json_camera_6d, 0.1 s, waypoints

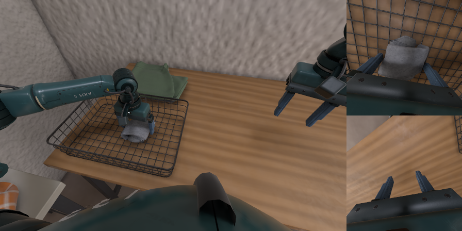R 301 0 377, 0 67 74, -87 -36 33, 60. L -139 46 585, 0 68 73, -96 -20 18, 110. Base. Head 11 47. Camera 1292, 0 -68 -73
{"right": {"position": [0.301, 0.000, 0.377], "rotation": [-0.488, 0.645, -0.589, -0.873, -0.361, 0.328], "gripper": 0.060}, "left": {"position": [-0.139, 0.046, 0.585], "rotation": [-0.273, 0.705, -0.654, -0.962, -0.203, 0.183], "gripper": 0.110}, "base": [0.000, 0.000, 0.000], "head": [0.199, 0.821]}

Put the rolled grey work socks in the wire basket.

{"right": {"position": [0.301, 0.000, 0.377], "rotation": [-0.477, 0.649, -0.592, -0.879, -0.351, 0.323], "gripper": 0.060}, "left": {"position": [-0.138, 0.052, 0.591], "rotation": [-0.270, 0.701, -0.660, -0.963, -0.200, 0.182], "gripper": 0.110}, "base": [0.000, 0.000, 0.000], "head": [0.197, 0.817]}
